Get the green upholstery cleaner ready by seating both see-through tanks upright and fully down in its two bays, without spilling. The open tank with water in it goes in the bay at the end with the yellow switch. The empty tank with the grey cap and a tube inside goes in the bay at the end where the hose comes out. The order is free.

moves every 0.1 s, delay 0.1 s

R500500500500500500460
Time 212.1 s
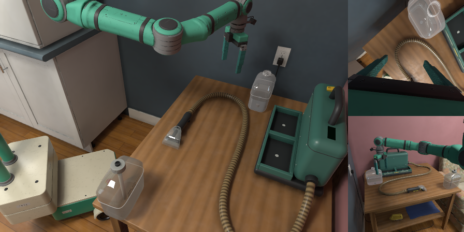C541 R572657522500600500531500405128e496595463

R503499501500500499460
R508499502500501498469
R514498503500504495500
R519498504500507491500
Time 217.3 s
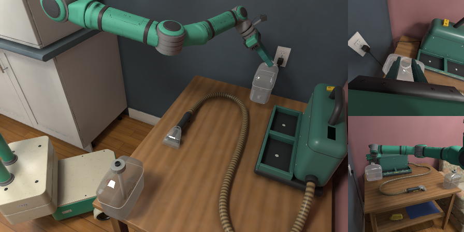C541 R620650519567572480471500404038e498600473

R500480496e500492493
R499487496e499495495
Re499498496
hold
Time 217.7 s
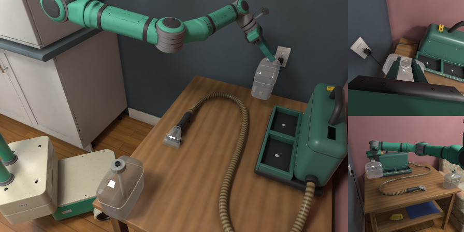C541 R620644518567571480471500404038e498597470

hold
hold
R500495496
R500492492
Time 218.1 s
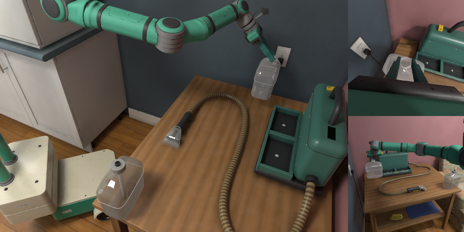C541 R620644517567571480471500404038e498597470

R501489483
R502489476
R504489465e493495479
R507490458499500498500e492494478
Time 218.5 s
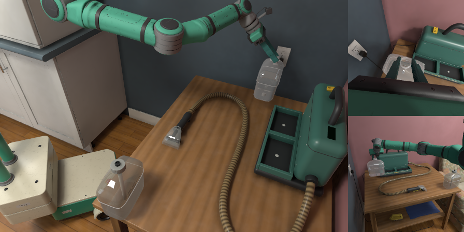C541 R621641509567571480471500404038e496596466

R510492452e492495479
R512496449e493497482
R511497449e493497485
R510496450499501500500e494497487
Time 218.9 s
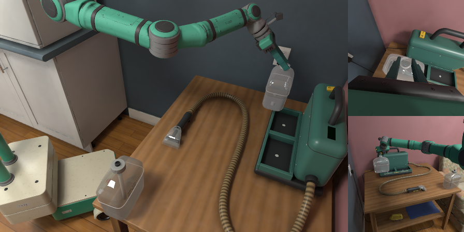C541 R626640487568571480471501404038e493594456

R509497455e495497490
R509498461e497498493
R510504472
R510508481
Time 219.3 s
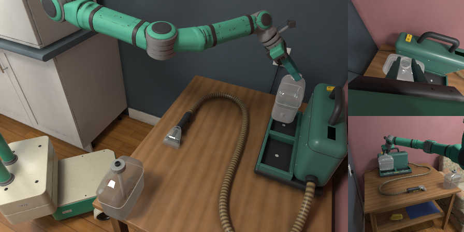C541 R631640468568571479471500404038e491594452

R507511491
R503511497
R501511501
R500510501
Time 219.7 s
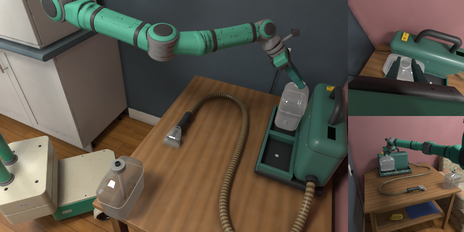C541 R634647464568571479471500404038e492596454

R499510501e500504501
R498510501e500503501
R499509501e499504501
R499509500e499505501
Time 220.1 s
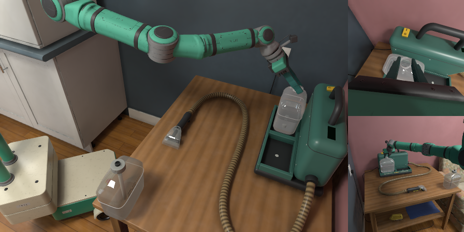C541 R633653464567571479471500404038e492599455

R499507500e500504501
R499505500e500503501
R499501501e500501500
Re500501499
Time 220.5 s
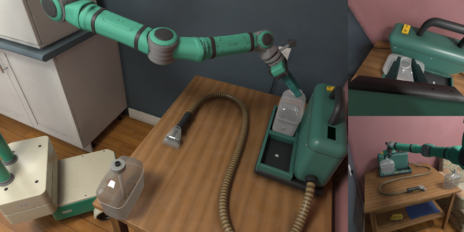C541 R634656464567571479471500404038e491601456

hold
hold
R499497500
hold
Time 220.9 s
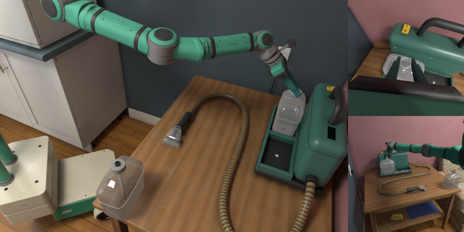C541 R633656464568571479470500404038e491601456

hold
hold
R499497500
hold
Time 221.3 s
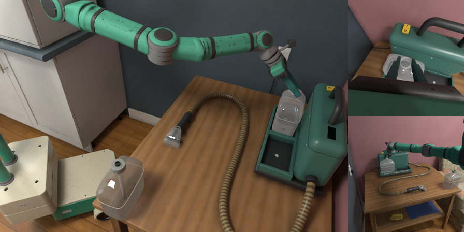C541 R633656464567571479471500404038e491601456

hold
hold
R499497500500500500540
R500500500500500500540
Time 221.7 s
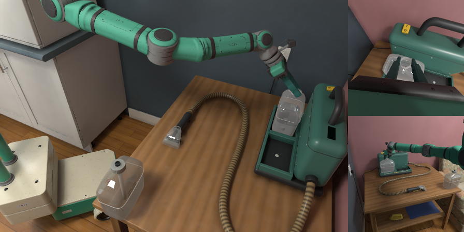C541 R633656464568571479471500404038e491601456

R500501500500500500536
hold
hold
R497499501
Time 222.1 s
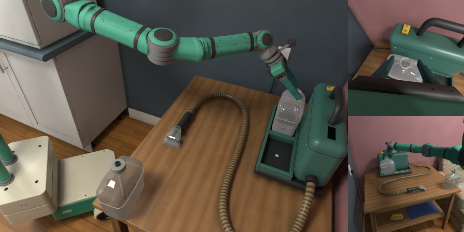C541 R633656464568571480471500404082e491601456

R494496502
R486490502
R476483502
R464482495e477498461
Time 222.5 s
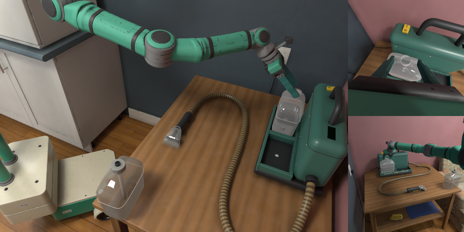C541 R629652465568571479471500404082e489601452

R455487487e469501455
R450492481e464505455
R450496480501500502500e463507459
R450499478e462506463
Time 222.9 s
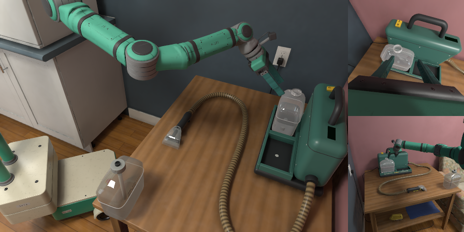C541 R609647459568570479470500404082e476602433

R450501476500500502500e460506465
R450501474501501503500e459506467
R450502473e458505470
R450502473501501503500e456504472
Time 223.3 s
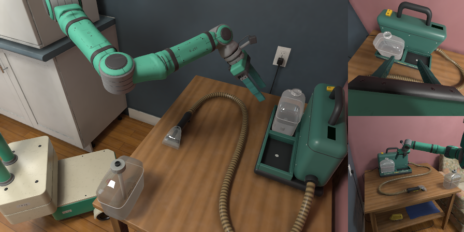C541 R587647449566572479470501405082e458605417

R450501473e456503475
R451501474500501502500e454503477
R450502474501501503500e453502480
R450502474e452502482
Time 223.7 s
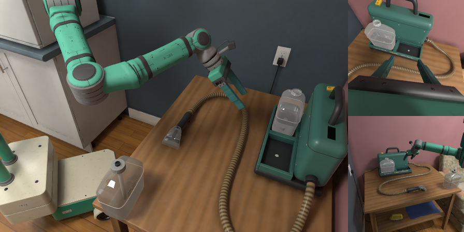C541 R565647437564574479469500405082e438607406

R451501473501501503500e450501484
R451501474e450500487
R450501474501501503500e448499489
R450501474e447499492
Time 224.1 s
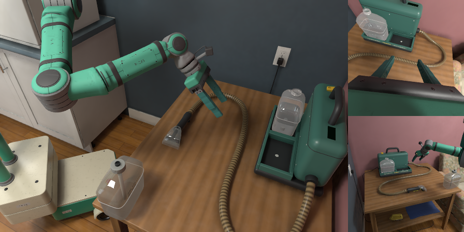C541 R543647426562576479467500405082e416608399

R451501474500501502500e446498495
R450501474501501502500e446497498
R450500475501501503500
R450501475
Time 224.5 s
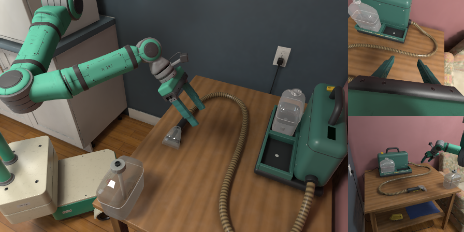C541 R521648414560577479466501406082e391608397

R450501475501500502500e445495507
R451501474501501502500e446492509
R451501475501501502500e448492512
R451502475501501503500
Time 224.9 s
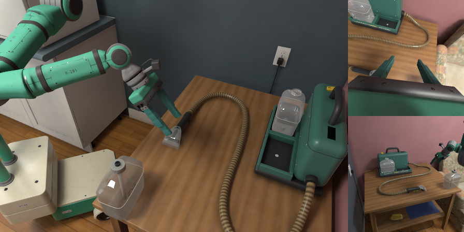C541 R501648405558579479466501406082e366606400

R451502475
R450503475500501502500e452493521
R450503476500501502500e454491523
R451503476e457493525
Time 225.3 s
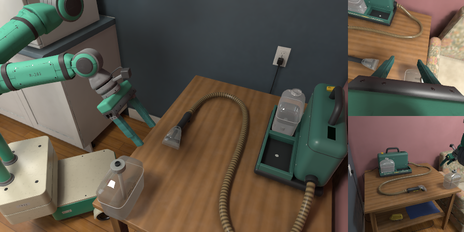C541 R477649393555581479464500407082e344604409

R451504475501500501500e460495527
R455506476e466496525
R462506478500501501500
R473507483
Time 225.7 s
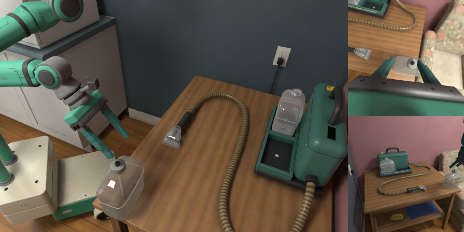C541 R456651382554582479464500407082e326602421

R485508489
R494507494
hold
hold
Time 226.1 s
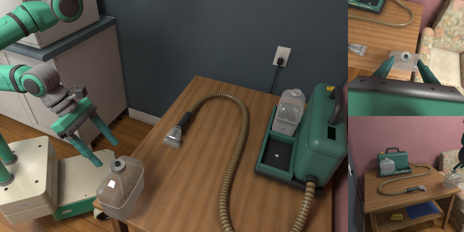C541 R450654378554582479464500407082e321603426

hold
R502502499
R504506498
R508511497
R510515496
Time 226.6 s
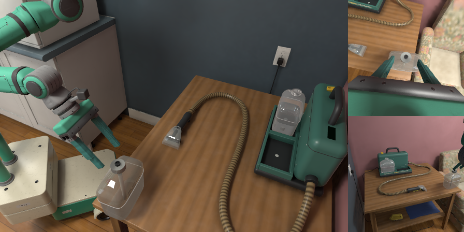C541 R452656377553582479463500407082e322604425

R511517495
R512517496
R511514497
R509511498e508503495
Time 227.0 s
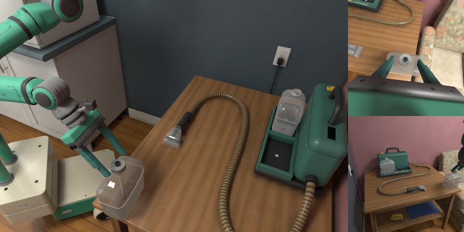C541 R456663375553582479463500407082e326609423

R505508498e505501496
R503505499
hold
R500500500
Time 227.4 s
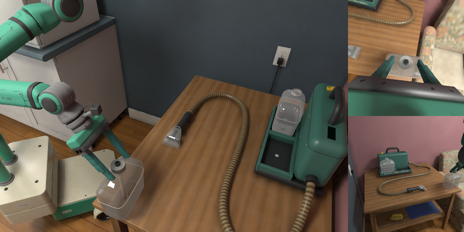C541 R458667375553582479463500407082e329610421

hold
R500499500500500500460
R500499500500500500460
R500500500500500500460
R500500500500500500460
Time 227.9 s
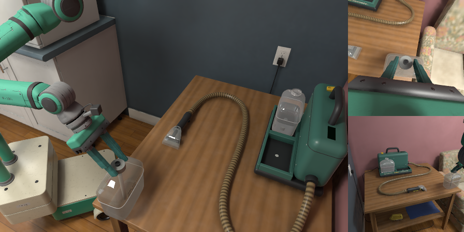C541 R458666375553582479463500407047e329610421

R500500500500499500490
R500500500500499500490
R500498500500500500490
R500494500
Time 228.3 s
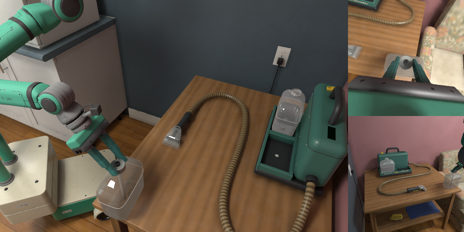C541 R458666375554582479464500407046e329610421

R501486500
R501477500
R503470501
R507464502
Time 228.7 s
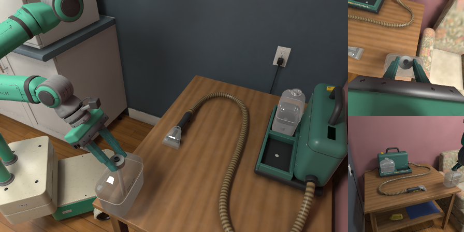C541 R458661375553582479464500407046e329607420

R512467504e508478488
R516474505
R517482505
R513489504
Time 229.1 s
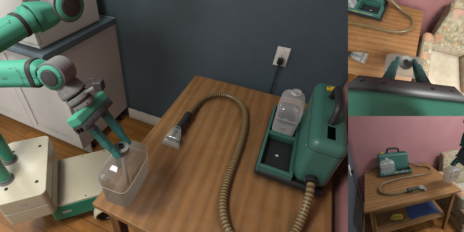C541 R464646376553582479464500407046e332598415

R507495503
R503498501
hold
hold
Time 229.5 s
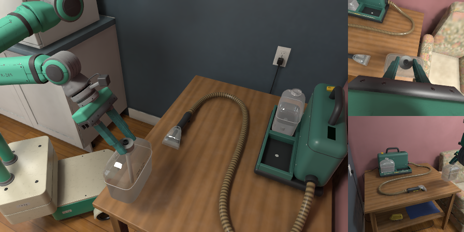C541 R467644377553582479464500407046e335597413

hold
R505499502
R512498504
R523497507
R533496510500501500500e529495482
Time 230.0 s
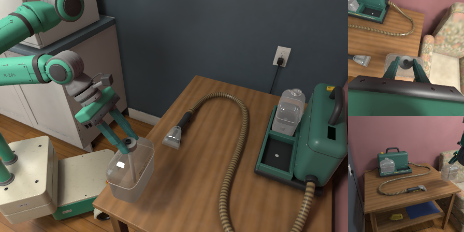C541 R470644378553582479464500407046e337597412

R543495514e539494479
R548494514e545496478
R551495515500501499500e549497480
R551495516e551496482
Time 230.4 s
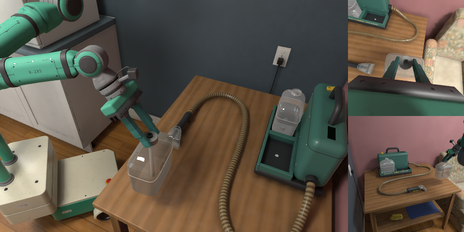C541 R488642383553582479463500407046e354595402

R551495516500501500500e553496485
R551496516499501500500e554497488
R552496517499501499500e554497491
R552496516500502499500e554496494
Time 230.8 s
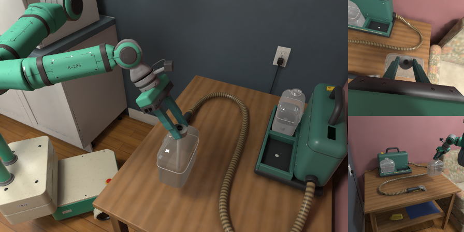C541 R510641390552582478461500408046e378593395

R551496515e555496497
R551496515e554496501
R552497516499501499500e554496504
R551498516499502499500e553497507
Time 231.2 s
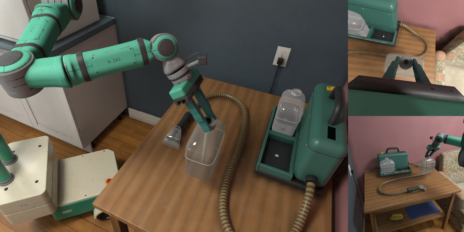C541 R533639397552582477460500409046e402591394

R551499516e552497510
R551499516500501499500e552496512
R551499516e551496515
R551499516499501500500e551497518
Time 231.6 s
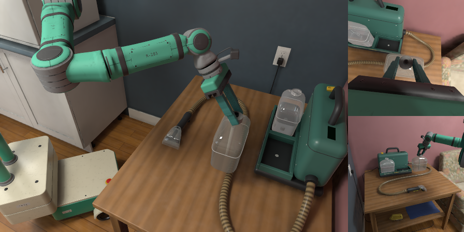C541 R557639404552582476458500409046e426589398

R551499516499502500500e550497522
R551499516e549496524
R551500515500501499500e547496527
R551501515e546497530
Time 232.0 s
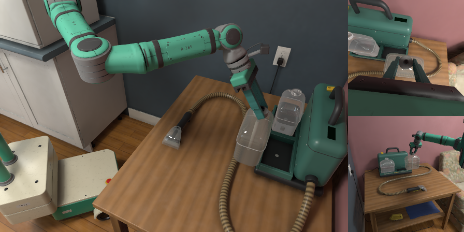C541 R579639411551582474456500410046e449588408

R549501514e543498532
R545503511499501499500e540499534
R539506507e533501531
R530510503e526503527
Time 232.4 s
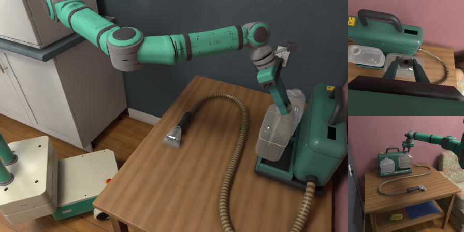C541 R601640417551582474455500411046e469587422

R518512500e515505517
R507515496e505507507
R503515498
R501513500
